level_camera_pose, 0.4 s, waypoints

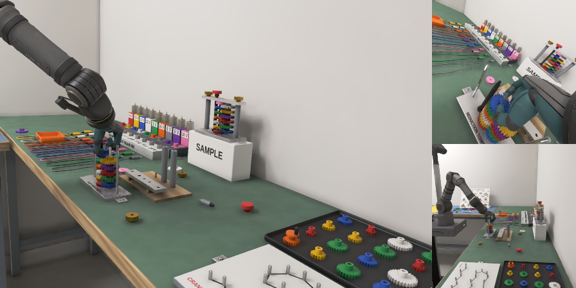R -260 243 898, -20 96 17, 49 -5 87, 6, tips 15 25 90, 15 51 92, 5 37 56. Base. Camera 333, 1 22 98, 100 -7 0
R435561474480596517549495587006t500500500i500500500m500500500 B500500500

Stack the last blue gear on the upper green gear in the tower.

R435561475480596517549495587003t500502499i500499500
